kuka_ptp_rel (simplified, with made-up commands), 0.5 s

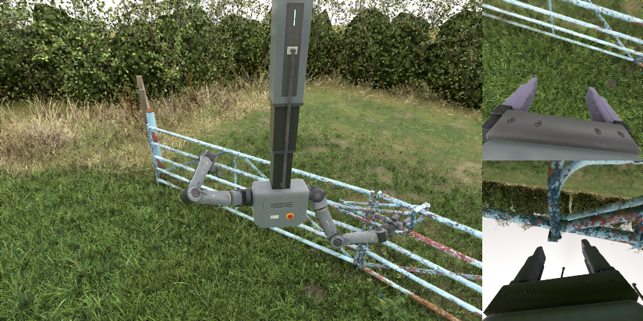R joints -23 18 97 83 -35 3 7, 41 -906 877, 52 -85 2, 82 49 -31, 71. L joints 54 127 -14 131 -69 44 -80, 305 417 1153, 48 -20 -86, -49 -87 -7, 94. Torso joints 286. Base. Camera -1381 327 2174, 88 -6 -48, -8 -100 -1

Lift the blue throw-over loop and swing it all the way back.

R: PTP_REL {A1 1.95, A2 2.49, A3 -1.79, A4 -6.81, A5 4.36, A6 -4.28, A7 -0.04}
L: PTP_REL {A1 0.02, A2 0.04, A3 -0.04, A4 -0.03, A5 -0.03, A6 0.03, A7 -0.09}
